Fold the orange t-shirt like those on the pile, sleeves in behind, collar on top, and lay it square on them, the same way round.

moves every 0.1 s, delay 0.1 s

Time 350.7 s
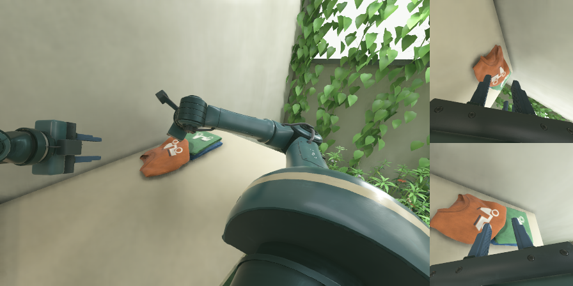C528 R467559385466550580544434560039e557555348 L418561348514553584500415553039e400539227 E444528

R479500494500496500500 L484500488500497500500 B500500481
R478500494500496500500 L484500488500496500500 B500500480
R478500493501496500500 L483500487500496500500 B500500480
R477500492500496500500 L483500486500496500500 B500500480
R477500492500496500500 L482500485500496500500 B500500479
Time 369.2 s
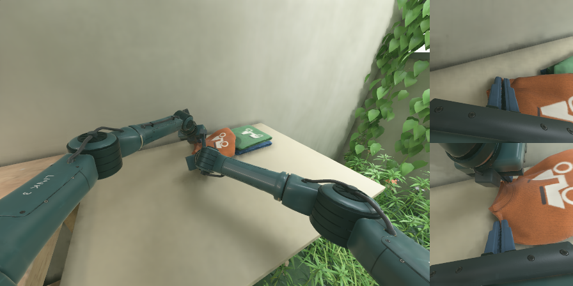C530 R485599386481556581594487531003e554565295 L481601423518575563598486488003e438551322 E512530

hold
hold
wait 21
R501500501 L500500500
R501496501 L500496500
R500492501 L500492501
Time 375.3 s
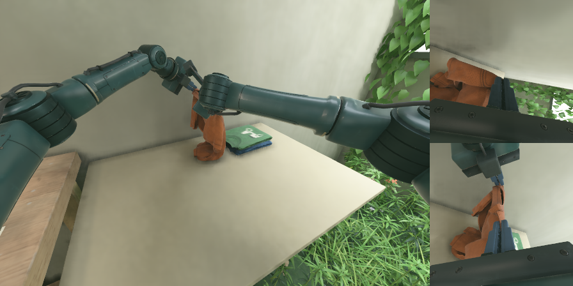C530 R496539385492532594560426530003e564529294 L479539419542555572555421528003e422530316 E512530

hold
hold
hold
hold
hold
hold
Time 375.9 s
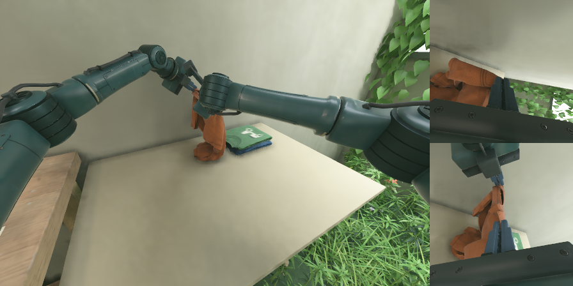C530 R496539385492532595560426530003e564529294 L479539419542555572555421528003e422530316 E512530

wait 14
R499489499502500498500 L499489499501500497500
R498478499503500495500 L498478499502500495500
R498473498503500494500 L497472498503500494500e496490496
R498474498503500495500 L497474498503500495500e496491496
R498475498503500495500 L497475498503500495500
R497475498503500495500 L497476499503500495500
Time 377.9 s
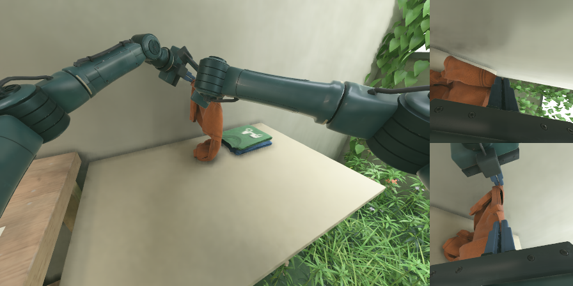C530 R495527384495528596554420526003e561523293 L478527419547548574549416524003e420527315 E512530

R496476498502500495500 L496476499503500495500
R497476498502500495500 L497476498502500495500
R497477497503500495500 L496477498502500495500
R497478497503500495500 L497478497502500495500
R496479498502500496500 L496479497502500496500
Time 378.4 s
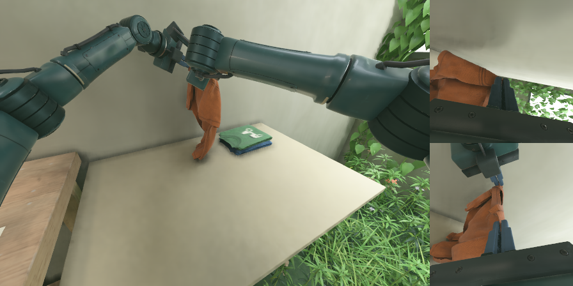C530 R494516383497525597547415523003e558517291 L477516418551541576542411521003e420525314 E512530

R496479498502500496500 L496479498502500496500
R496479497502500496500 L496480498502500496500
R496480497502500496500 L496480497502500496500
R496480497502500497500 L495480497502500496500
R495481497502500497500 L495480497502500496500e498492496
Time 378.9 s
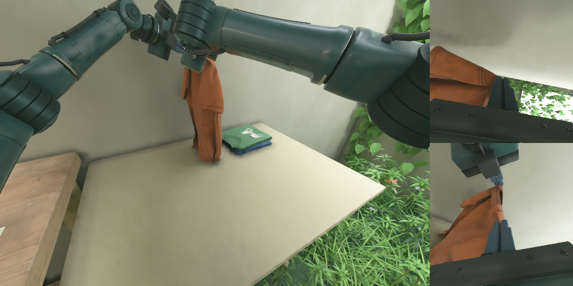C530 R492504381499522598540411520003e553512288 L474505416554535577535408518003e420522313 E512530

R495482497502500496500 L495481496502500497500
R495482497502500496500 L494482496502500497500
R494482496502500497500 L494483496502500497500
R495484496502500498500 L495485497501500497500
R497490498 L497490498501500498500
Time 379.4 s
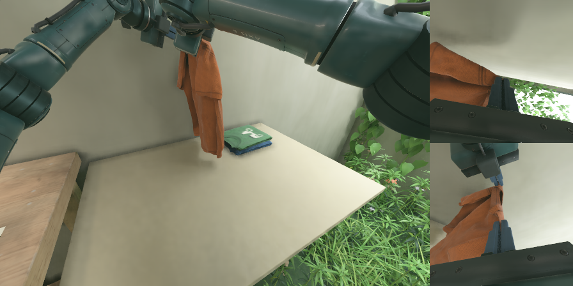C530 R489495380500519598535408518003e548508286 L472495415556529578529406514003e419519312 E512530

hold
hold
hold
hold
hold
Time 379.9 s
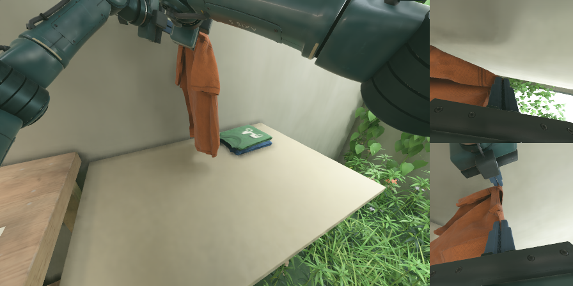C530 R488492379500518598534407517003e547507285 L471492414556528578528405514003e419518312 E512530

hold
hold
hold
hold
hold
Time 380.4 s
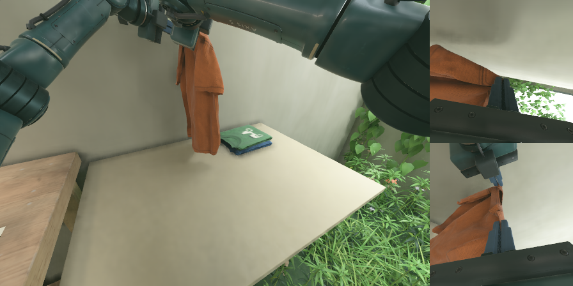C530 R488492379500518598534408517003e547507285 L471492414556528578528405514003e419518312 E512530

hold
hold
hold
hold
hold
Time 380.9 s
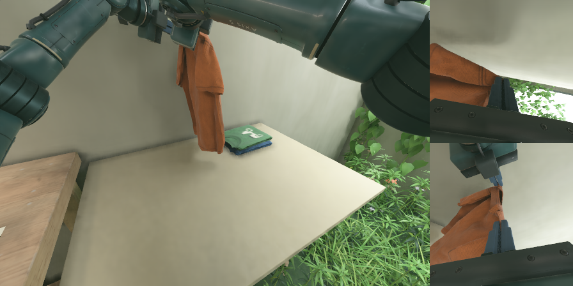C530 R488492379500518598534408517003e547507285 L471492414556528578528405514003e419518312 E512530

hold
hold
hold
hold
hold
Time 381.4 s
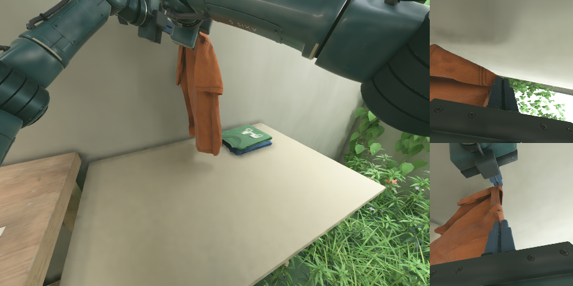C530 R488492379500518598534408517003e547507285 L471492414556528578528405514003e419518312 E512530

hold
hold
hold
hold
hold
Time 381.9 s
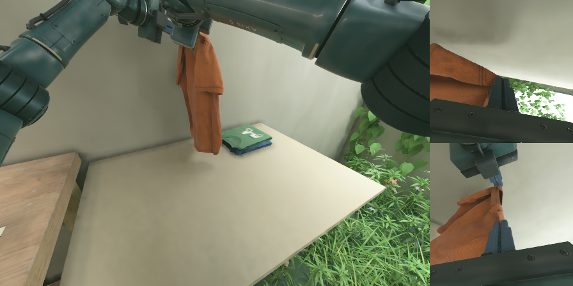C530 R488492379500518598534408517003e547507285 L471492414556528578528405514003e419518312 E512530

hold
hold
hold
hold
hold
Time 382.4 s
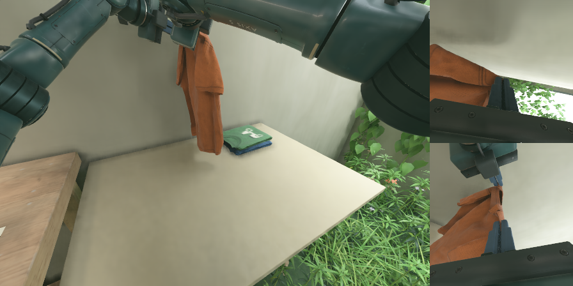C530 R488492379500518598534408517003e547507285 L471492414556528578528405514003e419518312 E512530

hold
hold
hold
hold
hold
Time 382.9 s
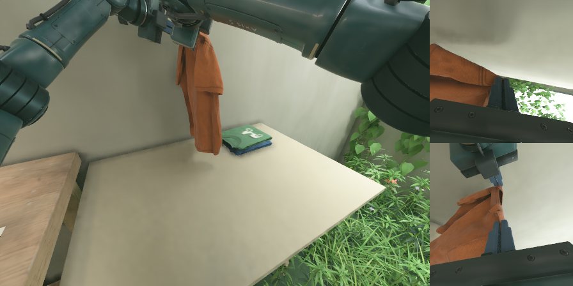C530 R488492379500518598534408517003e547507285 L471492414556528578528405514003e419518312 E512530

hold
hold
hold
hold
hold
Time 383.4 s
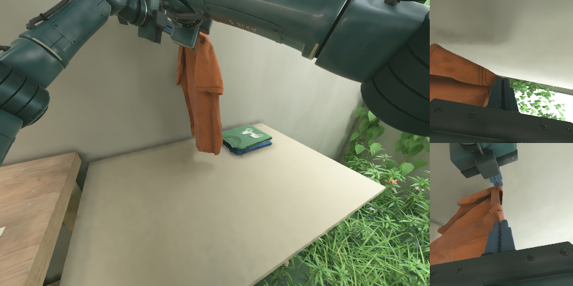C530 R488492379500518598534408517003e547507285 L471492414556528578528405514003e419518312 E512530

hold
R503500492499503502500 L508500494499503501500
R507500484497506505500 L515500488499507502500
R509500480497508507500 L519500485499508503500
R508501481497508507500 L519500485499508503500
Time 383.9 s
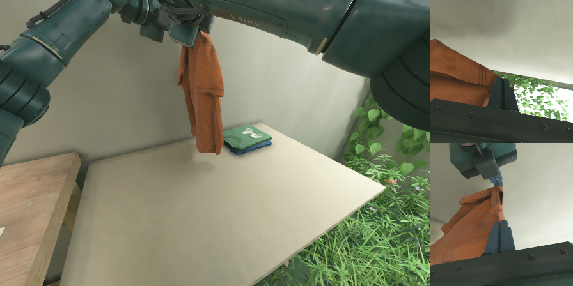C530 R490492375504520598540410517003e548506285 L475492411560530574531406513003e419518312 E512530

R508501482498508507500 L519501485499508503500
R509500482498508508500 L519501485499509503500
R509500481498508508500 L519501484499509503500
R508500481498508508500 L519501484499508503500
R508501482498508508500 L519501484500508503500e502497499
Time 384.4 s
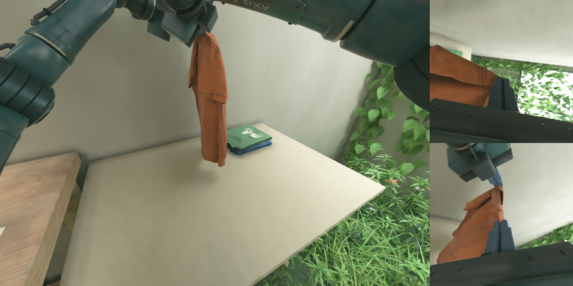C530 R494493364515525596554417513003e551503283 L485493402569535563538408509003e421518312 E512530

R508501482498508508500 L520500484500509503500
R508500482499509508500 L520500483500509503500
R508500482499509508500 L520500483500509503500
R508501482500508508500 L520501483500509503500
R509501482500508509500 L520501483500509503500
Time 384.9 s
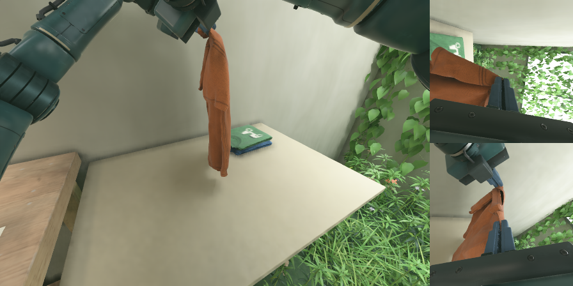C530 R498493354526530592568427505003e552500281 L496493393576539552544410503003e424517312 E512530

R509501482500509509500 L521501482500509503500
R508500482500509508500 L520501481500509503500
R508501483501509508500e502491493 L520501481500508504500
R509501483501509509500e503487490 L521501481500509504500
R509501482501509509500e503487488 L521500481501509503500
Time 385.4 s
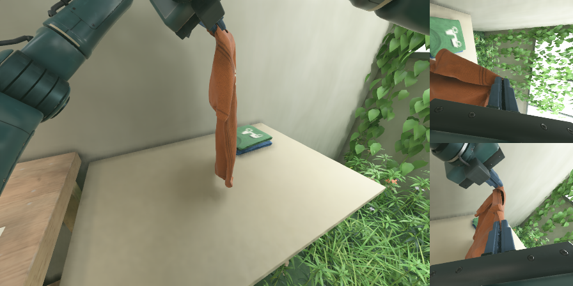C530 R503494345535533588578438492003e553498279 L507494383581545539550413495003e428516313 E512530

R508501483501509508500e502488488 L520500481501509503500
R508501483502509508500e502488488 L520501480501509503500
R509500483502509509500e503487487 L521500480501509503500
R510501483502509509500e503487486 L522501480501509504500
R509501484503508508500e502488487 L519500481501509503500
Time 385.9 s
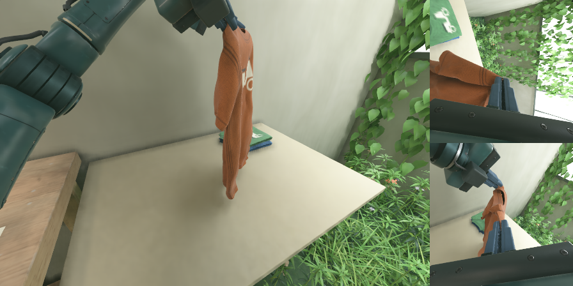C530 R507494335543536583585452477003e555491273 L518494373584549525553417485003e433514314 E512530

R505500490502505504500 L512501488
L504501496500502501500
hold
hold
hold
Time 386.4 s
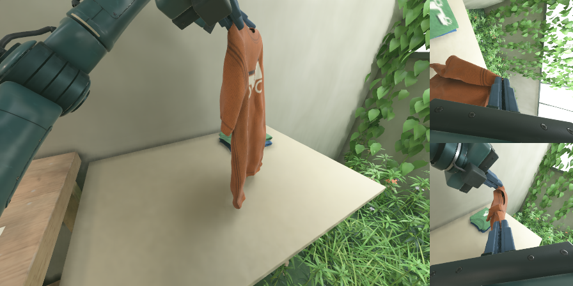C530 R509494332546537581585457470003e555488269 L522494368584551520554418481003e437513314 E512530

hold
hold
hold
B500500505
B500500515
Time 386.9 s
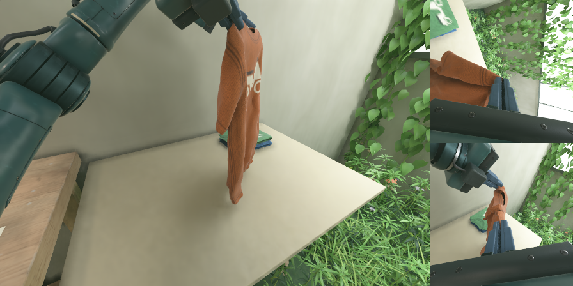C530 R509494332546537581585457470003e555488269 L522494368584551520554418481003e437513314 E512530

B500500528
B500500539
B500500549
B500500558
B500500565
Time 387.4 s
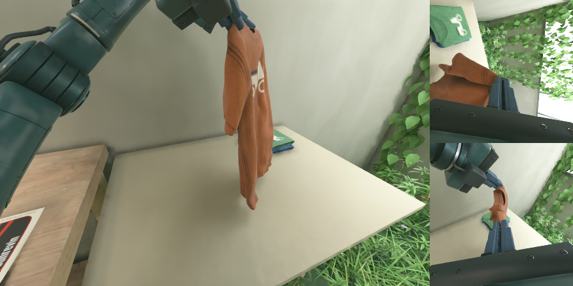C530 R509494332546537581585457470003e556488268 L522494368584551520554418481003e439513315 E512530

B500500571
B500500575
B500500578
R500500500500500501500 B500500578
B500500577
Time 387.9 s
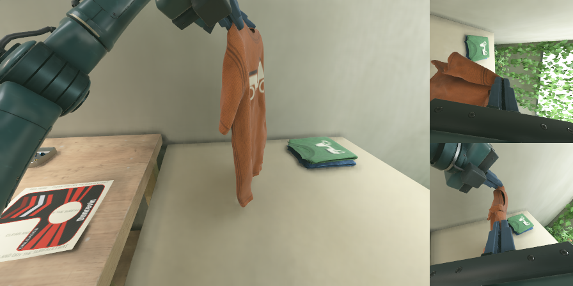C530 R509494332547537581585457470003e556488267 L522494368584551520554418481003e440513315 E512530

B500500573
B500500568
B500500561
B500500553
B500500543
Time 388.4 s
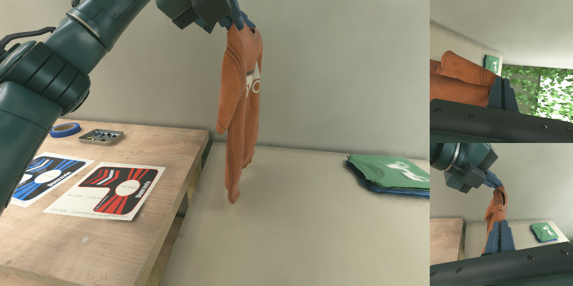C530 R509494332546537581586458470003e555488269 L522494368584551520554418481003e437513314 E512530

B500500532
B500500521
hold
hold
hold
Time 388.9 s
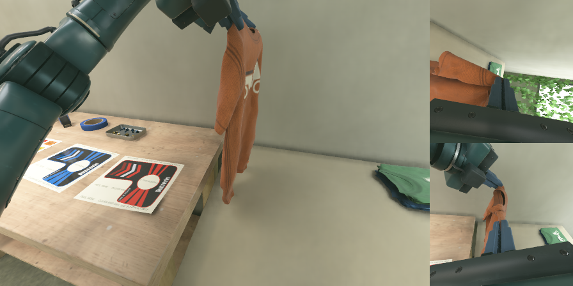C530 R509494332546537581586458470003e555488269 L522494368584551520554418481003e437513314 E512530

hold
hold
hold
hold
hold
